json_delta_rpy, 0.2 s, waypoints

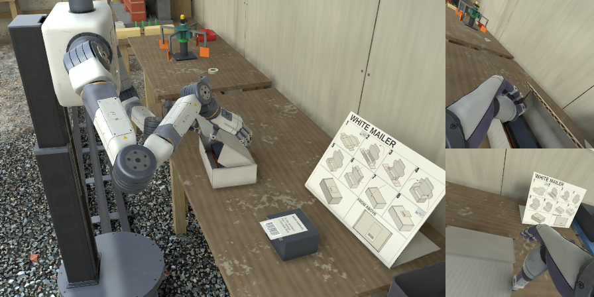R 474 -198 191, 3 29 -96, 98 -21 -3, 96, tips 2 -12 121, 21 106 124, 3 107 125, -13 107 121, -29 105 102. L 440 35 123, 93 -19 -31, -22 -97 -6, 0, tips 18 -41 123, 20 -55 126, 4 -51 125, -12 -46 121, -27 -49 110. Base. Camera 227 -1377 883, 16 84 -52, 98 -18 1

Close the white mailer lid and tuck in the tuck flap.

{"right": {"position": {"x": -2.1, "y": 66.0, "z": -1.3}, "rotation": {"roll": -8.8, "pitch": 11.1, "yaw": 11.7}, "thumb": {"thumb_x": 17.4, "thumb_y": -1.0, "thumb_z": 1.3}, "index": {"index_x": 0.0, "index_y": 0.4, "index_z": -0.3}, "middle": {"middle_x": 0.0, "middle_y": 0.1, "middle_z": 0.0}, "ring": {"ring_x": 0.0, "ring_y": 0.1, "ring_z": 0.0}, "little": {"little_x": 0.0, "little_y": 0.3, "little_z": 0.1}}, "left": {"position": {"x": 0.4, "y": -2.5, "z": -4.3}, "rotation": {"roll": 0.1, "pitch": 0.6, "yaw": -0.9}, "thumb": {"thumb_x": -10.4, "thumb_y": -26.3, "thumb_z": -14.8}, "index": {"index_x": -0.2, "index_y": 20.7, "index_z": -9.4}, "middle": {"middle_x": 0.6, "middle_y": 7.5, "middle_z": -4.6}, "ring": {"ring_x": 0.7, "ring_y": 1.0, "ring_z": -1.0}, "little": {"little_x": -0.2, "little_y": -0.1, "little_z": 0.1}}, "base": {"forward": 0.0, "left": 0.1, "turn_left": 0.0}}
